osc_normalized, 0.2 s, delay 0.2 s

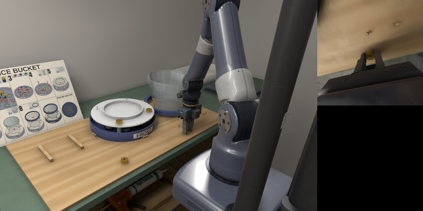R 367 -159 27, 0 0 -100, 1 -100 0, 26. Base. Camera -206 607 583, 64 -64 -42, -69 -72 4

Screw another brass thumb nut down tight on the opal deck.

[-0.001, 0.000, 0.023, 0.000, 0.000, 0.000, 1.00, 0.000, 0.000, 0.000]
